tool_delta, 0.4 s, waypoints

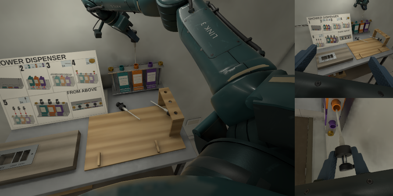R -61 232 629, 53 74 41, -62 1 79, 32. L -402 130 -117, 15 32 93, 96 18 -22, 110. Base. Head -40 44. Camera 535, 0 69 72, 100 0 0

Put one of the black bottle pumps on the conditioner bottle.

R545501550499497502468 L500500500 B500500500
